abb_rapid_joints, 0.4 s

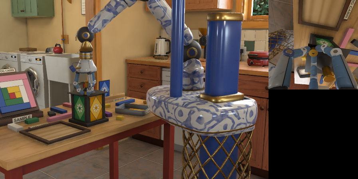R joints -68 31 4 102 -3 47 72, 216 441 158, 0 0 -100, 100 2 0, 19, tips 0 -18 144, 17 6 145, -14 10 144. Torso joints 573. Base. Camera -1143 913 441, 87 -46 -19, -46 -89 0
MoveAbsJ [-67.8,31.1,3.7,101.9,-2.9,46.9,71.9], vmax, fine, tool0;
g_MoveTo 19.0;
Set_thumb [0.0,-17.5,144.5];
Set_index [16.8,5.8,144.7];
Set_middle [-13.8,10.4,144.3];
Set_torso [573.4];
Set_base [0.0,0.0,0.0];

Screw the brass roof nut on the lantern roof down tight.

MoveAbsJ [-71.7,30.9,-1.2,102.0,0.4,46.7,90.1], vmax, fine, tool0;
g_MoveTo 4.2;
Set_thumb [0.0,-6.7,139.0];
Set_index [-1.3,1.7,135.6];
Set_middle [-0.9,-1.6,136.3];
